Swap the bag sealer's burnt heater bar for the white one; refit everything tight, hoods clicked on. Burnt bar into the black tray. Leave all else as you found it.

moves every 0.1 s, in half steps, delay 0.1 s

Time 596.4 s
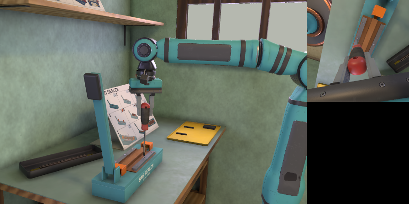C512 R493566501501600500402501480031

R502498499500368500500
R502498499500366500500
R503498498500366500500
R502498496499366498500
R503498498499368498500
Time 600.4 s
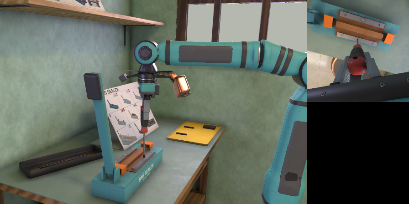C512 R493568501500600501487499599031

R501484502500414500500
R501494502499380498500
R500496500500370500500
R500496500500368500500
R500496500501366502500
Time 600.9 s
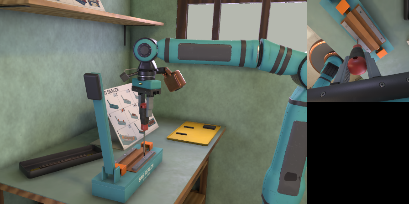C512 R493566501501600500435500576031

R500498500500366500500
R502498499500366500500
R502498499500368500500
R500498497501366502500
R500498497501366502500
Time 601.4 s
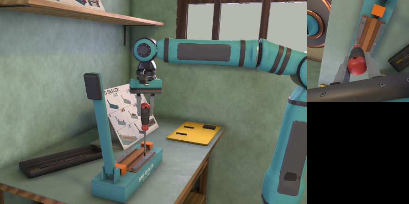C512 R493566501501600500403501474031

R500498497500366500500
R502496499500368500500
R502496499500368500500
R503498498498366501500
R503498498499366498500
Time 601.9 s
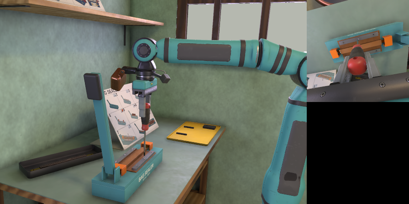C512 R492566501500600501472501404031

R503498498499366498500
R503498498499368498500
R503498498497368500500
R503498498499366498500
R504498499500366500500
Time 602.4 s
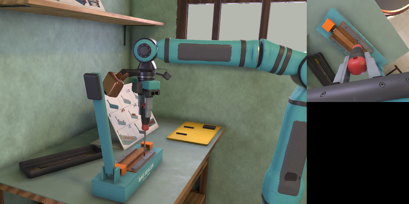C512 R493566500500600501567500426031

R504498499500366500500
R504496499499368498500
R504496499499400498500
R503498500499444498500
hold
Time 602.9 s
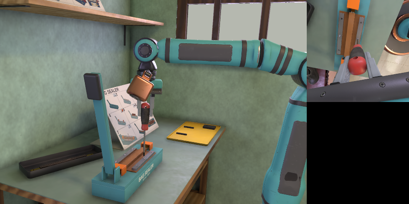C512 R493566500500600501600500510031

hold
hold
R503506498
R503516498501508502500
R502516499501546502500
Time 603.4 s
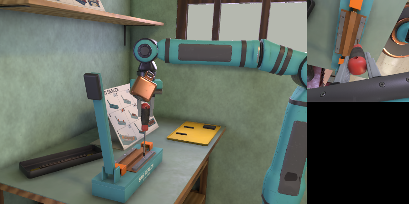C512 R493567500500600500599500513031

R500508500501590502500
R498502501500622500500
R498502501500634500500
R500502500501636502500
R500502500501636502500
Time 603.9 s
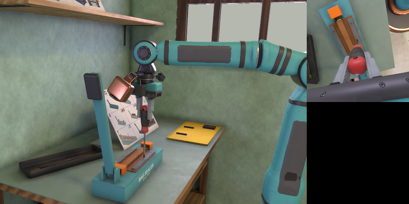C512 R493568500501600500588500452031

R501502502501636502500
R501502502501636502500
R501502502501636502500
R503502500501636502500
R501502502500636500500
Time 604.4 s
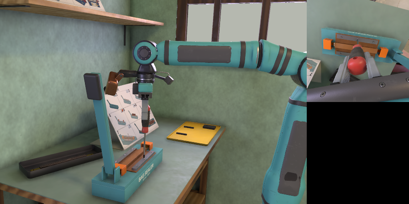C512 R492568501500600500492500400031

R501502502500636500500
R503502500500636500500
R503502500500636500500
R504502499501636502500
R503502500500636500500
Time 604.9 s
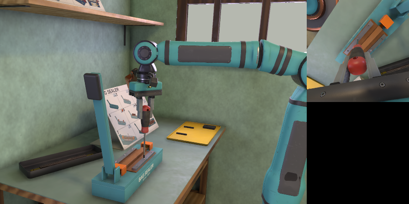C512 R493568501500600500410500456031

R503502500500636500500
R503502500500636500500
R504502499500636500500
R504502499500636500500
R503502498500636500500
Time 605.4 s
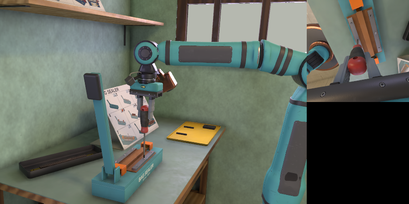C512 R493568501500600501416499555031

R503502498500636500500
R503502498500632500500
R502492499500588500500
R503482500500532500500
R501480502499462498500
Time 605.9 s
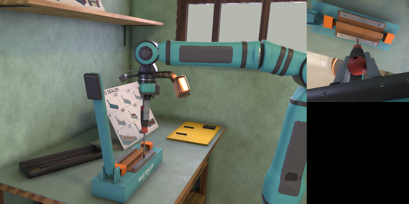C512 R493568501500600501488499599031

R503484500500412500500
R501494502500382500500
R500496500500374500500
R500498500500372500500
R500498500502372499500
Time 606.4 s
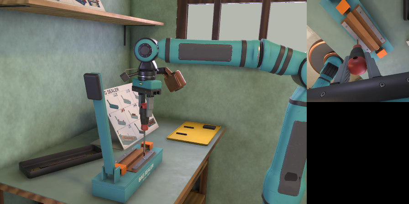C512 R493566501500600500428500569031

R500498500501372502500
R500498500501372502500
R500498500500372500500
R502498499500372500500
R500496497500372500500
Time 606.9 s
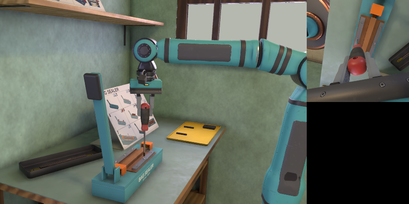C512 R493566501501600500402501478031

R500496497500370500500
R500496497500370500500
R502498499500372500500
R503498498498372501500
R503500498498376501500
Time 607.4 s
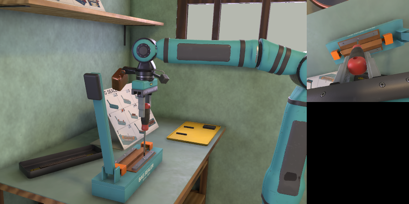C512 R492566501501600501465501406031

R503508498500410500500
R502518499500458500500
R503518500500528500500
R501510502498584501500
R501504502500618500500
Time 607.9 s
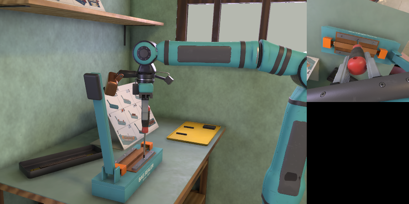C512 R492568501500600500501500400031

R501504502500630500500
R503504500500632500500
R503504500501634502500
R503504500501634502500
R503504500500634500500
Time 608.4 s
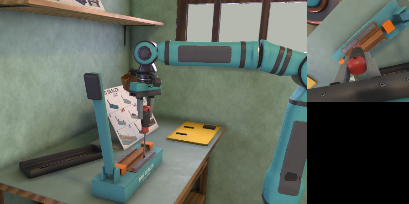C512 R493568501500600500418500443031

R503504500500634500500
R503504500500634500500
R503504500500634500500
R504504499500634500500
R503504498500634500500
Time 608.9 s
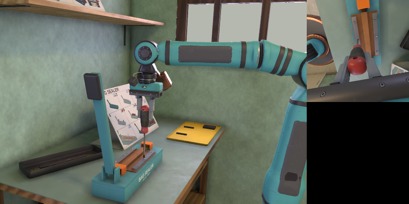C512 R493569501500600500408500539031

R503504498500634500500
R502504499500622500500
R502504499500582500500
hold
hold
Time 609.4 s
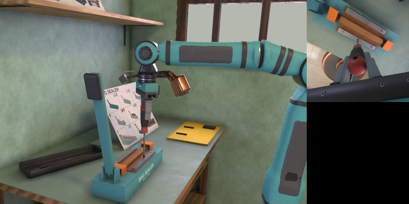C512 R493569501500600500467499594031

hold
R502490499500496500500
R500480500500482500500
R501478502500444500500
R501484502500406500500
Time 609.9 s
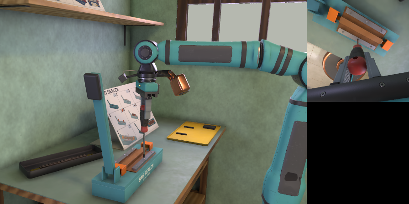C512 R493568501500600500465500594031

R501494502502380499500
R500498500502374499500
R500498500502372499500
R502498499500372500500
R502498499500370500500
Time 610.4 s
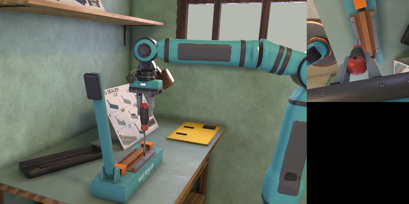C512 R493566501501600501404501528031

R500500497501378502500
R502510499501414502500
R502518499500464503500
R503516500498534501500
R503508500498590501500
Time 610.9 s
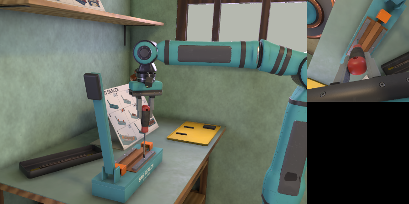C512 R493568501500600501407500464031

R503504500500624500500
R503504500500634500500
R503504500500602500500
hold
R502504499500520500500
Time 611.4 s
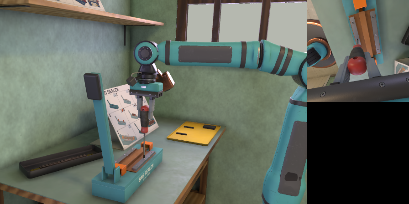C512 R493569501500600500409500542031

hold
hold
R500500500500494500500
R500496500500486500500
R501488502500484500500
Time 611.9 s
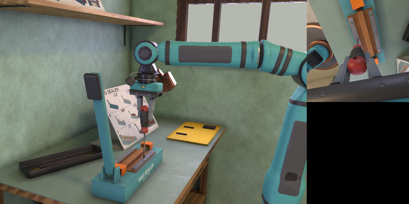C512 R493569501500600500410500543031

R507482507500486500500
R519478531498480501500
R534480559495468503500
R552490598492450503500
R564500623490436502500
